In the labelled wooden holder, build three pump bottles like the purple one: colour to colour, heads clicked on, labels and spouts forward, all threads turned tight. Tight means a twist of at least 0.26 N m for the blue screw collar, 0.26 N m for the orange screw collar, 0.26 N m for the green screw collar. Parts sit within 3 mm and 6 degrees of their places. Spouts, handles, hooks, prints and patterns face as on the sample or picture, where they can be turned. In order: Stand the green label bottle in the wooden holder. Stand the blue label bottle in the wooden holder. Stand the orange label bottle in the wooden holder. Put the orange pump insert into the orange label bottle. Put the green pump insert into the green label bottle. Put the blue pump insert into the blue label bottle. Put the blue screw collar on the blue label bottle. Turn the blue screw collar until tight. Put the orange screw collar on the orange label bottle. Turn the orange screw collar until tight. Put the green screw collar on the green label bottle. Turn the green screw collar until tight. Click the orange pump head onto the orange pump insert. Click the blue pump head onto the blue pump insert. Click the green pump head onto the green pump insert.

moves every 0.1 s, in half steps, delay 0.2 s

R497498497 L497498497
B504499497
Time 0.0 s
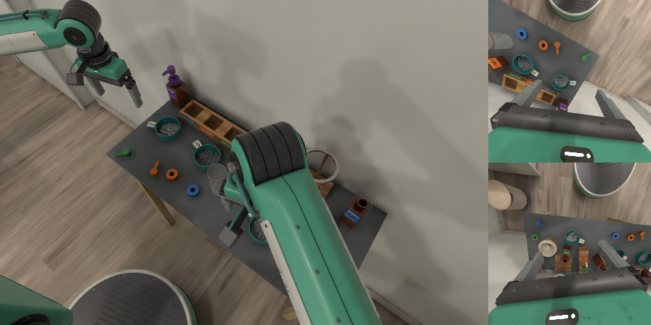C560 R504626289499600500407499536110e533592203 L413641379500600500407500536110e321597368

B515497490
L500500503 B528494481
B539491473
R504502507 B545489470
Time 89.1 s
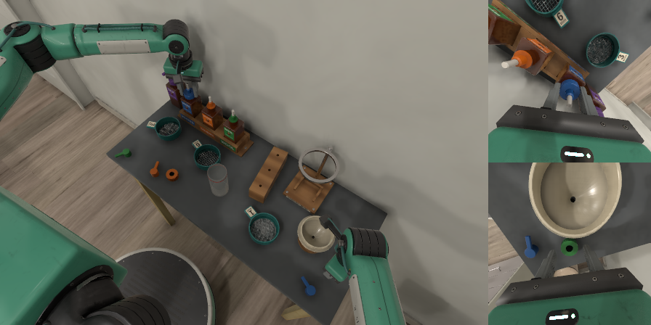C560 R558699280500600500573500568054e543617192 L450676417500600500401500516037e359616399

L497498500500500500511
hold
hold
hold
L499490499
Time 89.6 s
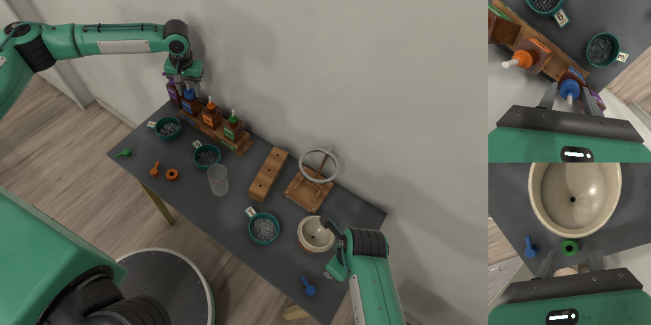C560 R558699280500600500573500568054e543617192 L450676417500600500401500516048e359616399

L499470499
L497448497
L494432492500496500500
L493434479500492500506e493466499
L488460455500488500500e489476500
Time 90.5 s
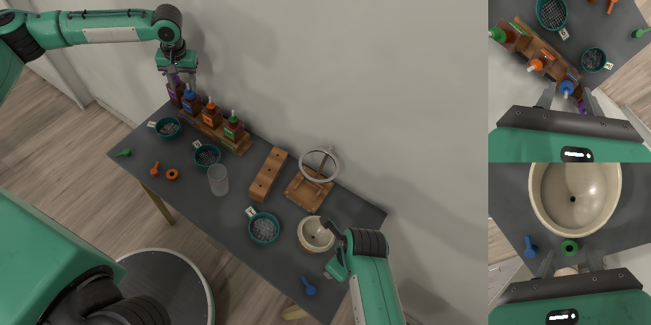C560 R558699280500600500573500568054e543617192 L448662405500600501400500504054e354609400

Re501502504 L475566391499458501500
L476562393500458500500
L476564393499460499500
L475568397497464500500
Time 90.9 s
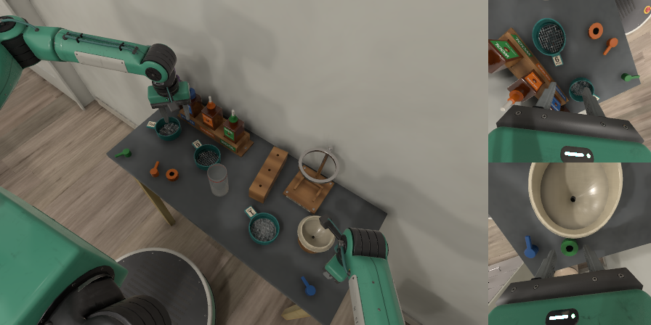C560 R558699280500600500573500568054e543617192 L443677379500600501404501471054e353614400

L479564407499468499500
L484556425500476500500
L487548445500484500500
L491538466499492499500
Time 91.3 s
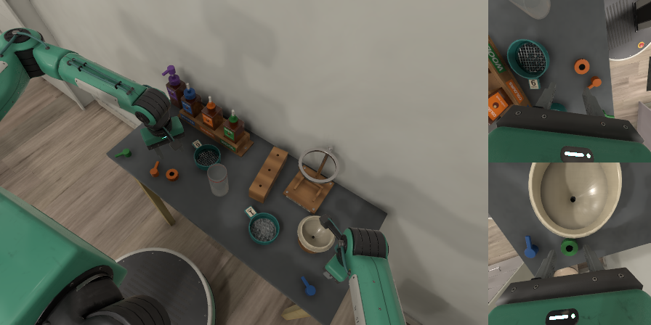C560 R558699280500600500573500568054e543617192 L439690360500600501413501451054e356624399

L493528485499496499500
L496514496
L499504499
hold
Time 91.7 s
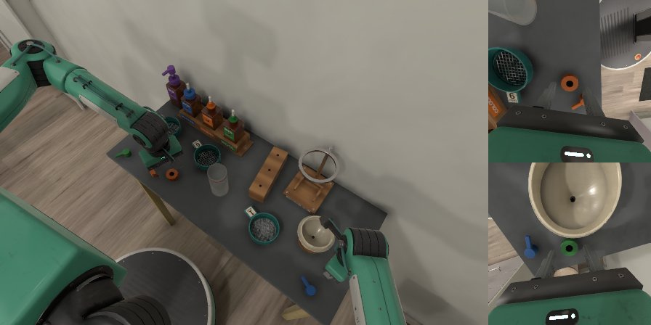C560 R558699280500600500573500568054e543617192 L437698354501600500416501445054e357629399

hold
hold
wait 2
L500516500
L500534500
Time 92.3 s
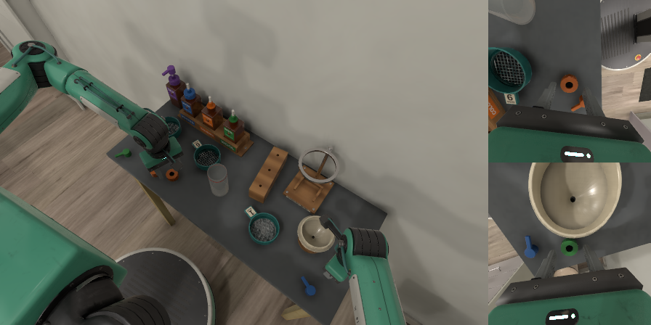C560 R558699280500600500573500568054e543617192 L437698354501600500416501445054e357629399

L500534500499500501500
L497524500
L496512499
hold
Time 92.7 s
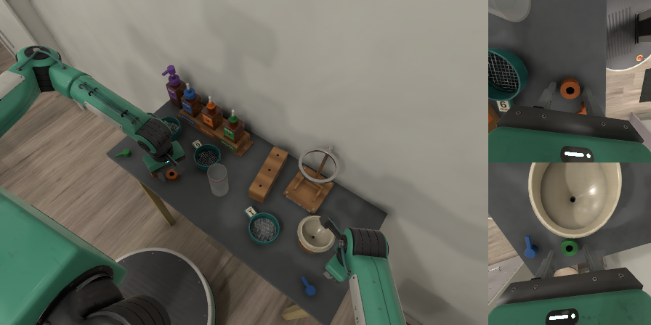C560 R558699280500600500573500568054e543617192 L438706354500600500416500445054e358633398

L499498499
L499498499500500500480
hold
hold
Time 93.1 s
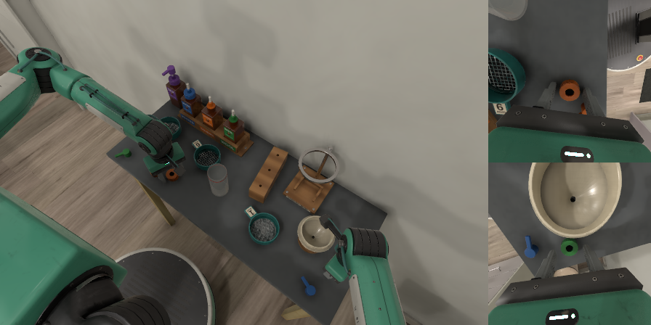C560 R558699280500600500573500568054e543617192 L438706354500600500416500445042e358633398

hold
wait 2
L499478501
L500452503501498499500e504468504
L503424508501492499500
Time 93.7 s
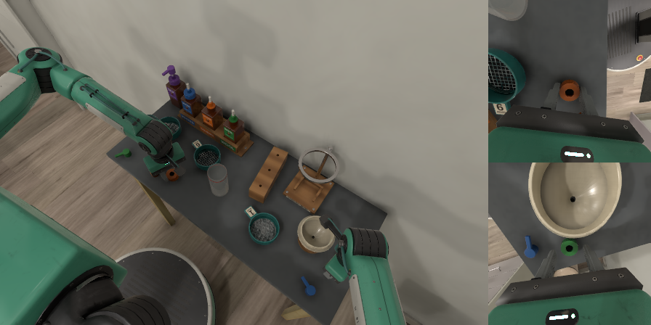C560 R558699280500600500573500568054e543617192 L438704354500600500416500445038e358632398

L509406517500488500500
L519404530499484501500
L527412544500480500500
L539420560500476500500e517452500
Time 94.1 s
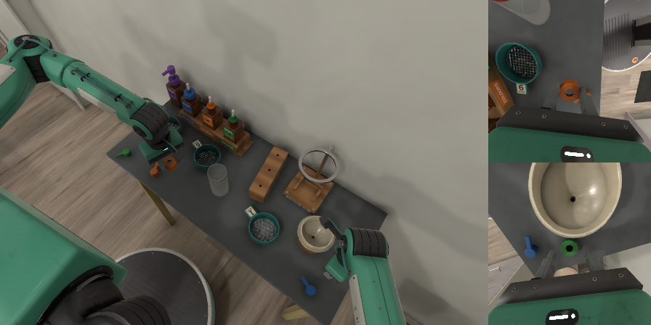C560 R558699280500600500573500568054e543617192 L441683360500600500422500437038e358622399

L547426574500474500500
L552436581500472500500
L555446587501472499500
L556450591503474500500
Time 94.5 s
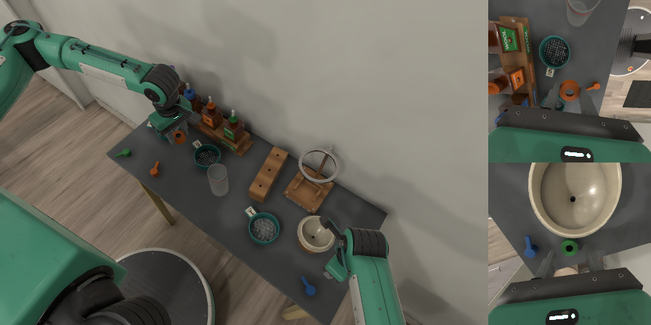C560 R558699280500600500573500568054e543617192 L451670374500600499435499424038e362613399

L555452587503476500500e544474490
L552460581501480499500e548478488
L547468574501486499500e549486487
L535484559501490499500e539496488
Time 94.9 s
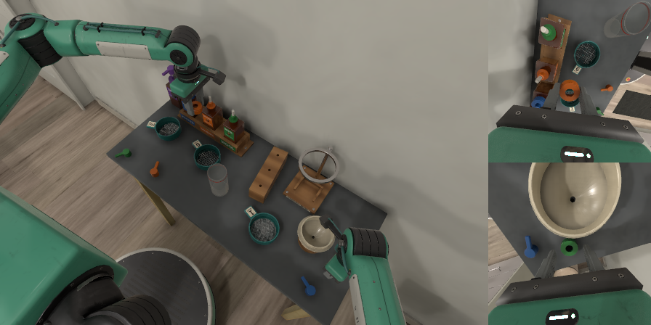C560 R558699280500600500573500568054e543617192 L465659395499600499451499413038e371608397

L523498539503494500500e532502490
L512508520e521502493
L501512507501500499500
L497508500
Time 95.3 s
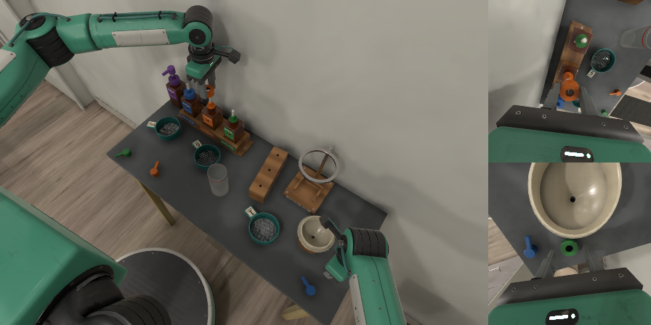C560 R558699280500600500573500568054e543617192 L470659403499600500454500411038e377607395

L497504500
hold
hold
hold
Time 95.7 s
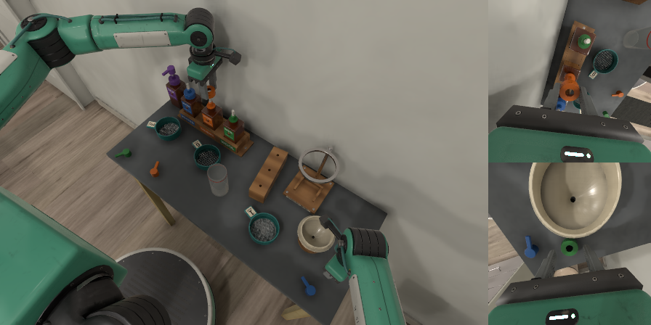C560 R558699280500600500573500568054e543617192 L470660403500600500454500411038e377608395

hold
L496518499
L496536499
L496544501
L497542500
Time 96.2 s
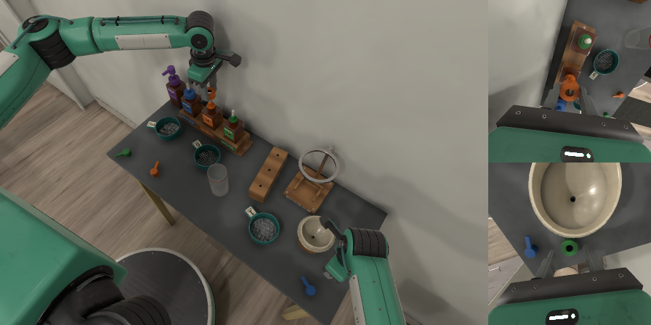C560 R558699280500600500573500568054e543617192 L470664403500600500454500411038e377610395

L497536500
L497524500501508499500
L497516500501548499500
L497512500500590500500e504504499
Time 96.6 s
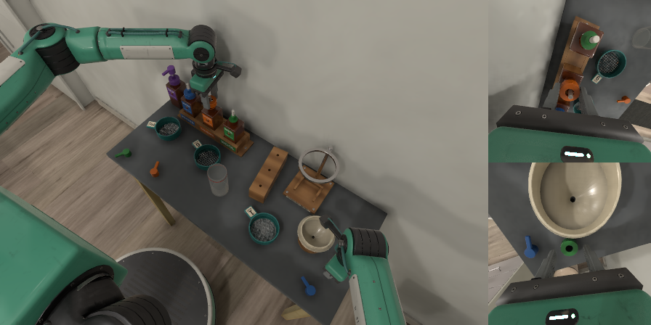C560 R558699280500600500573500568054e543617192 L470672403500600500452500412038e377615395

L497512500500610500500e504504499
L499502499500614500500e504500499
L496500499500614500500
L496498499500614500500
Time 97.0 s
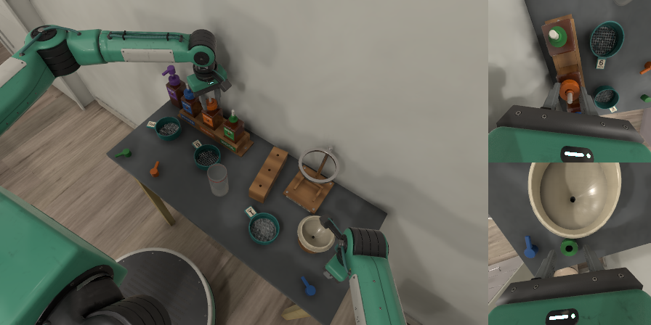C560 R558699280500600500573500568054e543617192 L470674403500600500405500470038e377615395

L497498500500614500500e504500499
L499498501500614500500
L500496500501614501500
L499498496501614501500e508500497
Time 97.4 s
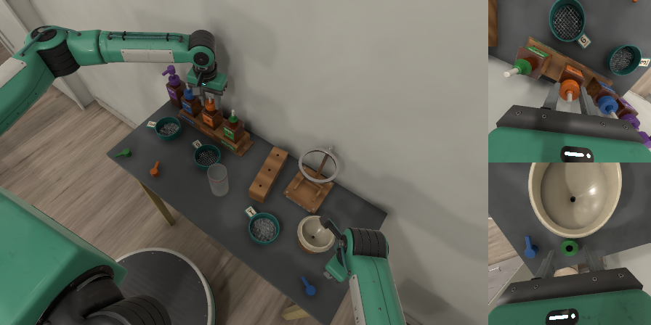C560 R558699280500600500573500568054e543617192 L470674403500600500415500553038e377616395

L497500497500614500500
L496502499500614500500e500498500
L497504500500614500500
L499502499500614500500
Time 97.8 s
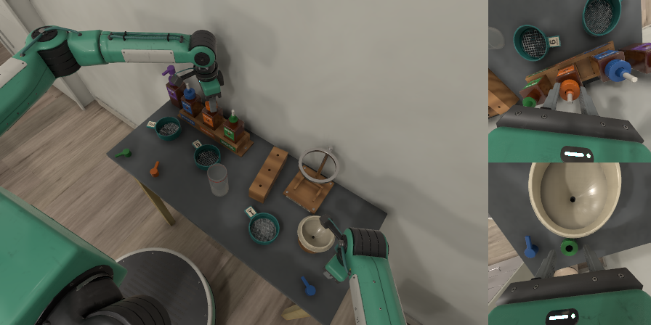C560 R558699280500600500573500568054e543617192 L470675403500600500486500599038e377616395

L499500499500614500500e504500499
L499502499500614500500
L499500499500616500500
L499500499500606500500e504500499
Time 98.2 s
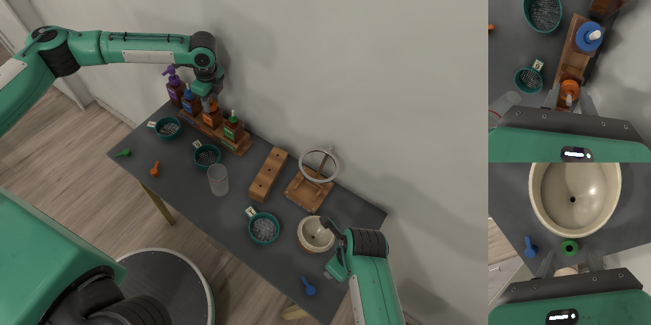C560 R558699280500600500573500568054e542618192 L470675403500600500574500567038e377616395

L499500499499566499500
hold
L499500499501504499500
hold
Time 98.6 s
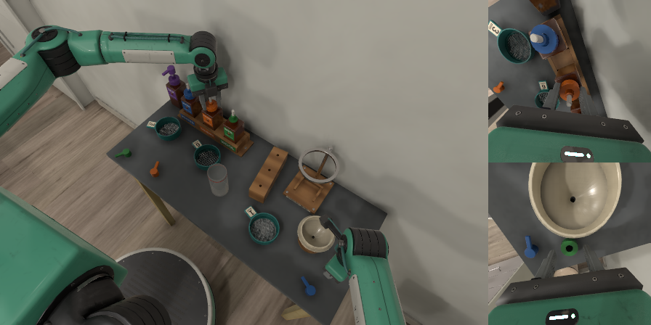C560 R558699280500600500573500568054e542618192 L470675403500600500594500533038e377616395

hold
L499500499499450499510
L499500499500402497500
L496500499501384499500e500504500
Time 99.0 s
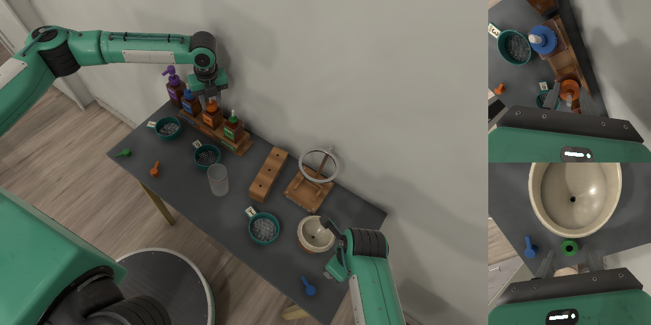C560 R558699280500600500573500568054e542618192 L470675403500600500589500546039e377616395

L494498500500382500500
L497498500500382500500e504496499
Re503496506 L497498500500384500500
L496496499500384500500
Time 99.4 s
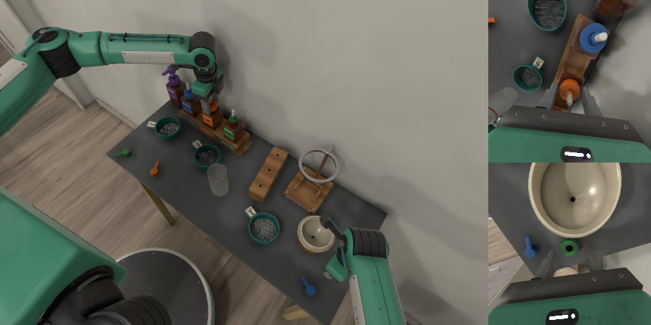C560 R558699280500600500573500568054e542618192 L470676403500600500521500598048e377616395

L496498499500384497500
L496500499500384497500
L497498500500384500500e504500499
Re503498506 L497498500500384500500
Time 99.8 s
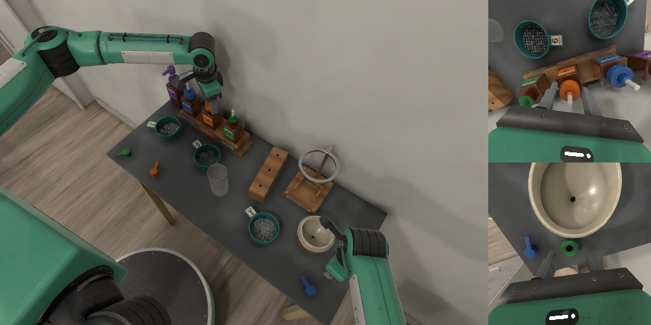C560 R558699280500600500573500568054e543617192 L469675403501600500429500571048e376616395

L497496500500384500500
L496496499499384499500
L496500499499384499500
L497498500501384499500
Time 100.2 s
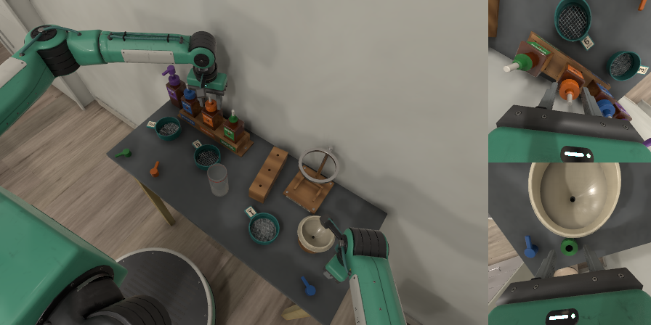C560 R558699280500600500573500568054e543617192 L469675403500600500400500501048e377616395

L496500499500384500500e504502499
Re503498506 L497498497500384500500
L497498500501390499500e504496499
Re501504504 L497500500501432499500
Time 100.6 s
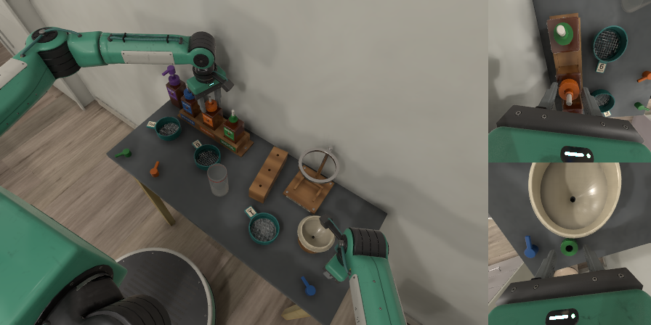C560 R558699280500600500573500568054e543616193 L469676403500600501444500417048e377617395

L496496499500484500487
L497500497500546500500
L499496499500594500500e504498499
L499498499500614500500
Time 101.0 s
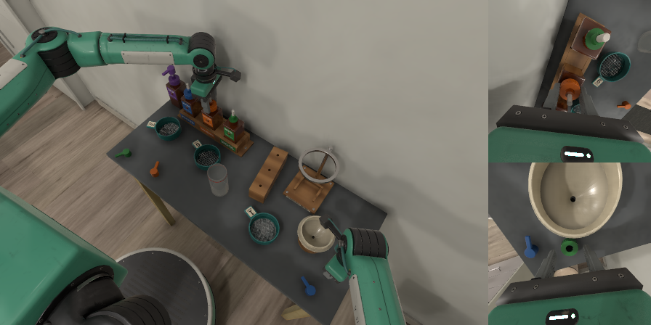C560 R558699280500600500573500568054e543617192 L469676403500600501440501420038e376617395

L499498499500616500500
L496498499500616500500e506496500
L496498499499616501500
L497498497499616501500
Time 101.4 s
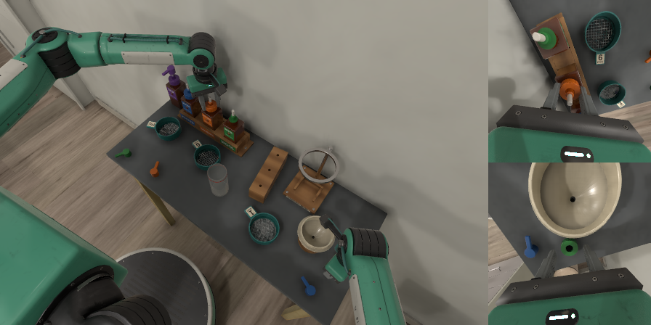C560 R558699280500600500573500568054e542618192 L469676403500600501400500496038e376616395

L497498497500616500500e504504499
L496498499500616500500
L496498499500618500500e504500499
Re501504504 L497498500500616500500
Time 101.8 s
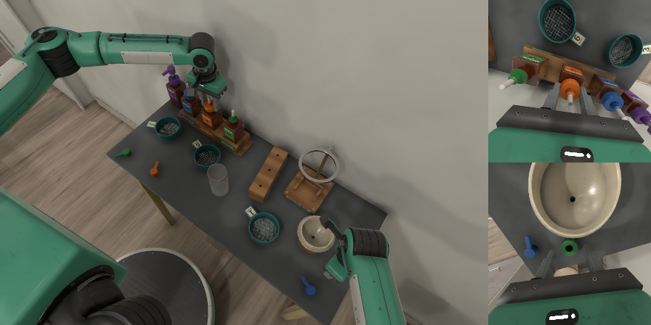C560 R558699280500600500573500568054e543616192 L469676403501600501426500567038e376617395

L497498500501616501500e507496499
L496498499501616501500
L496498499501616501500
L497498500500616500500e507498499
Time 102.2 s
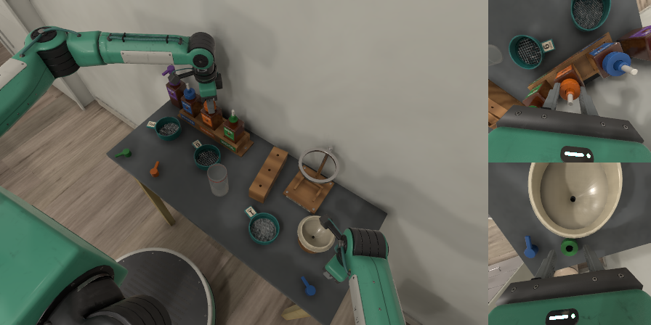C560 R558699280500600500573500568054e542618192 L469676403501600500516500599038e376616395

L497498500500616500500
L497498500501618501500
L497498500501610501500e506502497
Re504490507 L496498499500568500500
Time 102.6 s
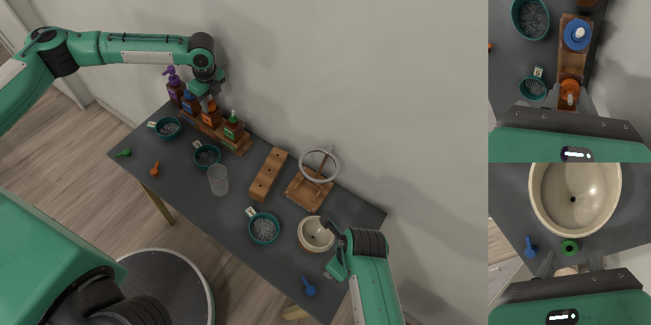C560 R558699280500600500573500568054e542618192 L469676403500600500586500551038e376617395

L496498499
hold
hold
L499496499500452500510e507492499
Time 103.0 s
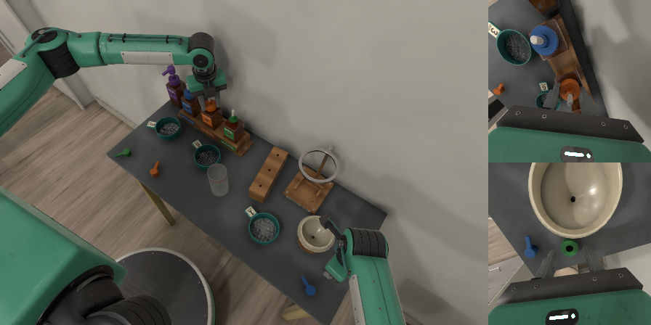C560 R558699280500600500573500568054e543617192 L469676403500600500594500533038e376617395

L499496499500402500500
L496496499500384500500
L496498499500384500500
L497500500500384500500e507498499
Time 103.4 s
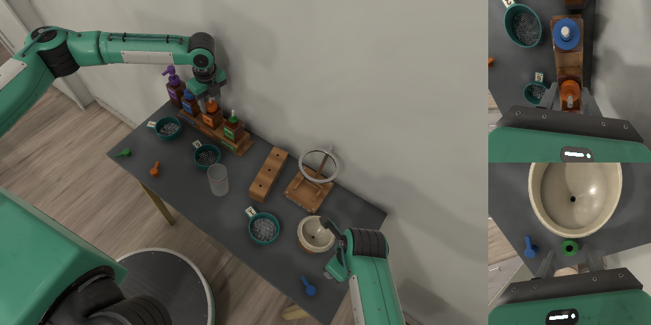C560 R558699280500600500573500568054e542618192 L469676403500600500551500586048e376616395

Re504490507 L499498499500384500500
L499496499500384500500
L497498500499384499500
L496500499499384499500
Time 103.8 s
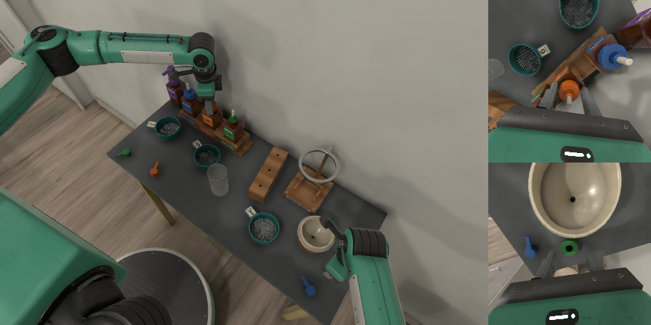C560 R558699280500600500573500568054e543617192 L469676403500600500467500594048e376615395

L497498500500382500500
L497500500500384500500e504498499
L496498499500384500500
L496496499500384500500
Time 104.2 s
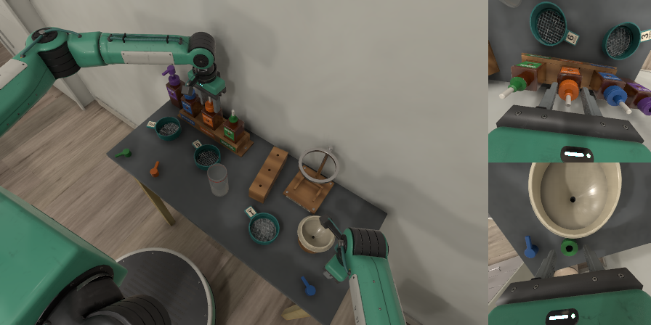C560 R558699280500600500573500568054e543617192 L469676403500600500410500544048e376616395

L499498499501384499500e504502499
L497500500501384499500
L497498500499382499500
L496498499499384499500e506498500
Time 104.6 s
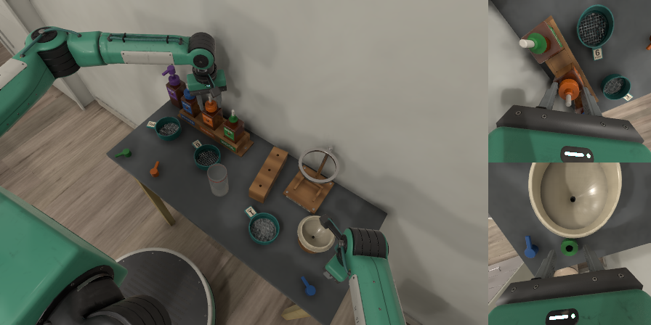C560 R558699280500600500573500568054e542617192 L469676403500600501409500458048e376617395

Re503496506 L496498499500392500500
L499496499500432500500
L499496499501484499487
L497500500500546500500
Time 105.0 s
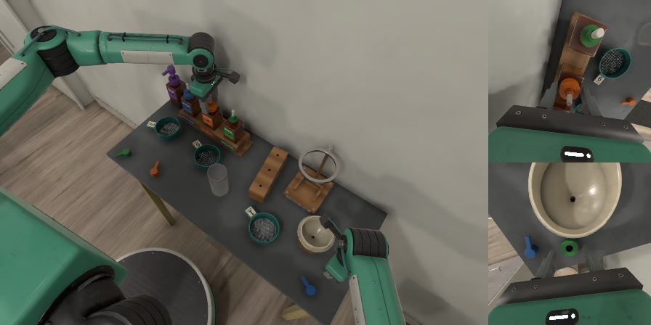C560 R558699280500600500573500568054e543617192 L469676403500600500460500408048e376615395

L497498500500594500500
L497498497500614500500
L497498497500616500500
L497498497500616500500e504502499
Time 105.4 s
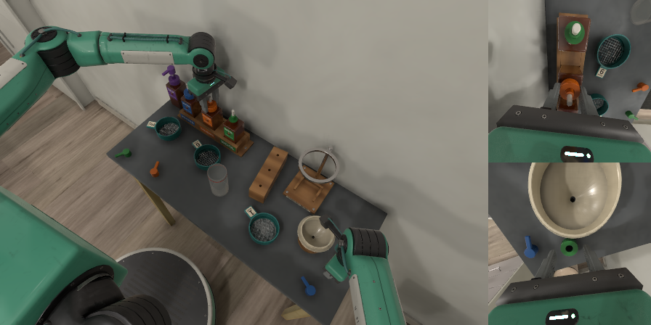C560 R558699280500600500573500568054e543617192 L469676403500600501411500454038e376617395

L497498497500616500500
L496498499499616501500e504496499
L496500499499618501500
L496500499500618500500
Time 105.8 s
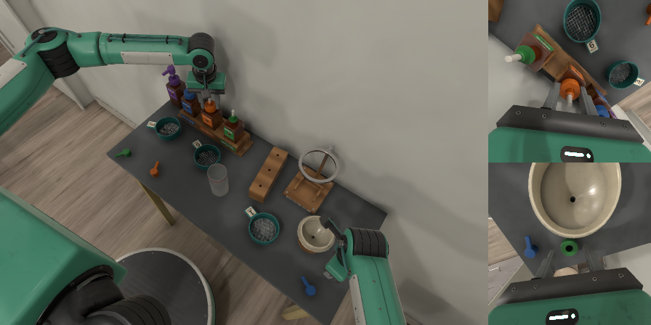C560 R558699280500600500573500568054e542617192 L469676403500600500408500539038e376616395

L496500499500616500500e504502499
L496500499499616501500
L496500499499616501500e510496498
Re501504504 L496500499501616501500
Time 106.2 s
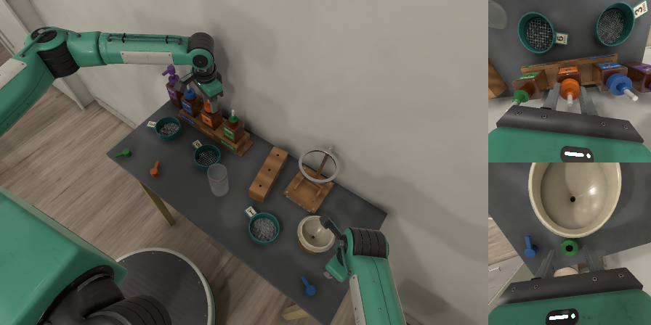C560 R558699280500600500573500568054e543616192 L469676403501600500461500592038e376617395

L496500499501616501500
L496500499500616500500
L496500499500616500500
L497500500501618501500
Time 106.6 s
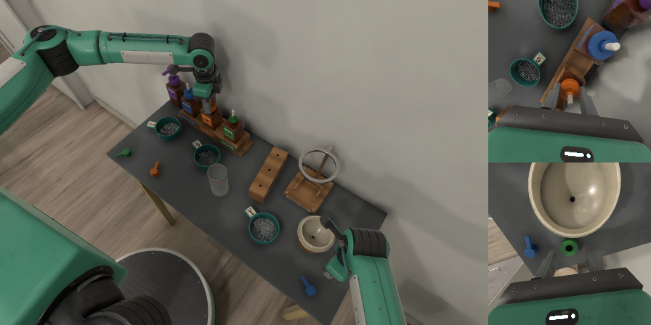C560 R558699280500600500573500568054e543617192 L469676403501600500556499583038e376616395

L497500500500608503500e508496497
Re503498506 L497498497500480500500
L497496497e499508499
Le501514499
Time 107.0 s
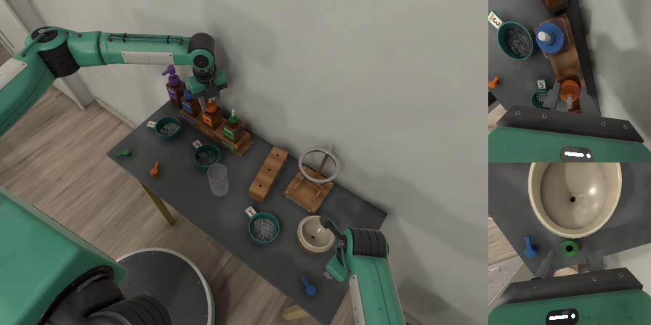C560 R558699280500600500573500568054e542618192 L469676403500600501577499564038e376616395

hold
hold
L499496499500508500504
L497496500500516500500
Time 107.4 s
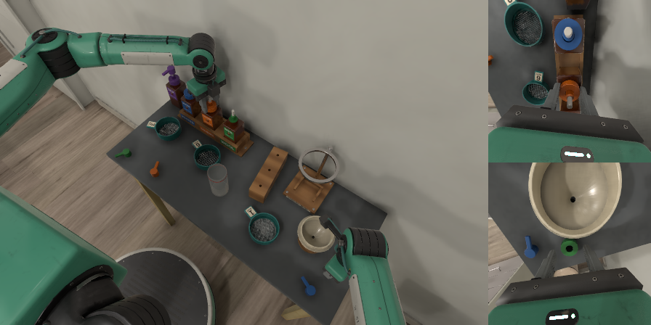C560 R558699280500600500573500568054e543617192 L469676403500600500575499566038e376617395

L496496499500520500500
L496496499500520500500
L497496497500520500500
L497498497500520500500
